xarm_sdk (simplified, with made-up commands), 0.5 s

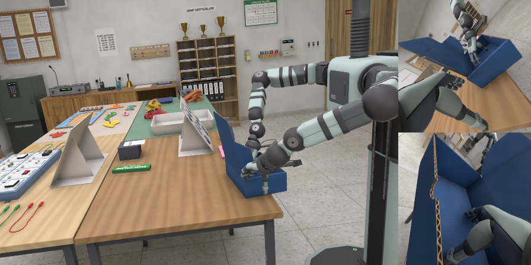R 474 -56 792, 2 3 -100, 66 75 4, 81, tips 13 -12 102, 18 90 104, 3 93 105, -11 90 102. L 512 194 876, 8 -22 -97, -32 92 -23, 81, tips 13 11 103, 17 -89 104, 3 -90 106, -10 -90 102. Base. Camera 747 1166 1355, -6 -96 -27, -99 9 -10
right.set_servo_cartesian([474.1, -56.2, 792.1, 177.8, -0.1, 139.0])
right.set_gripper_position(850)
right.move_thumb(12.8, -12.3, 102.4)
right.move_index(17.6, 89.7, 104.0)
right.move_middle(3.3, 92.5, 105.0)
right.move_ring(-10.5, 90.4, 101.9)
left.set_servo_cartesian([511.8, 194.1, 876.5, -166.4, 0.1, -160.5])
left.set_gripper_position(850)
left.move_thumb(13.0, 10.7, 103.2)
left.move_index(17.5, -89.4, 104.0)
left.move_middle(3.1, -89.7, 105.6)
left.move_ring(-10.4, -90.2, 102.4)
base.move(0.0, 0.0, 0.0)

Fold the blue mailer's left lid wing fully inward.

right.set_servo_cartesian([472.0, -57.4, 780.5, 178.0, -0.4, 138.9])
right.set_gripper_position(801)
right.move_thumb(14.7, -6.2, 103.4)
right.move_index(18.1, 90.0, 104.2)
right.move_middle(2.9, 89.7, 105.9)
right.move_ring(-10.4, 90.4, 102.0)
left.set_servo_cartesian([484.2, 146.1, 888.5, -179.4, 0.2, -158.6])
left.move_thumb(13.0, 10.8, 103.4)
left.move_index(17.5, -89.6, 104.5)
left.move_middle(3.1, -89.9, 105.6)
base.move(-0.1, 0.0, 0.0)
